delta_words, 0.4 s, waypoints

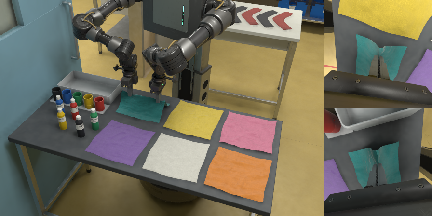R -158 1067 1525, 0 100 0, 34 0 94, 2. L -5 1067 1470, 0 100 0, -34 0 -94, 2. Base. Camera 1142, 1 61 80, 100 -1 0

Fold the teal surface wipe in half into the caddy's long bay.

R up 34 tipaway 0 close 2 L left 1 up 34 near 1 tipaway 0 close 2 B500500500
